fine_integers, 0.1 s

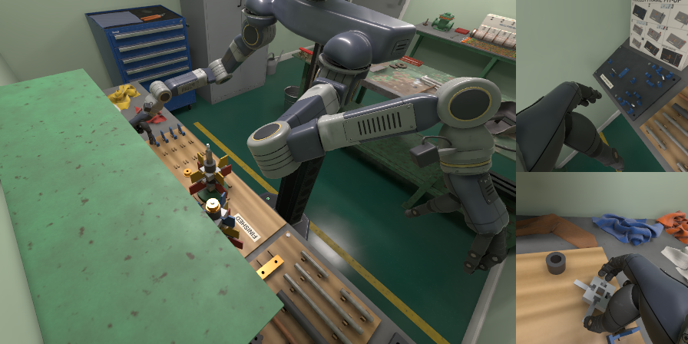R 588 -301 85, 13 31 -94, 90 -44 -2, 70, tips 15 4 125, 24 89 126, 7 89 126, -10 41 66, -21 39 60. L 179 619 423, 0 0 -100, 2 -100 0, 96, tips 15 12 123, 21 -106 124, 4 -106 125, -13 -107 122, -28 -104 102. Base. Camera 584 617 791, -38 -56 -74, -87 50 7
58789,-30088,8456,-24778,-15347,-4095,7022,1537,414,12463,2426,8946,12568,655,8926,12554,-985,4080,6558,-2101,3927,5951,17915,61939,42337,31402,317,-51,9600,1506,1198,12309,2108,-10566,12424,400,-10619,12530,-1253,-10691,12154,-2813,-10438,10222,0,0,0

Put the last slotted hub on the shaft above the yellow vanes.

60063,-32707,7283,-25694,-14244,-4485,7060,1543,344,12460,2423,8963,12567,652,8942,12556,-988,4074,6517,-2070,3932,5964,17879,61951,42320,31404,319,-53,9600,1506,1198,12309,2108,-10564,12424,400,-10618,12530,-1253,-10691,12154,-2813,-10437,10222,9,3,0
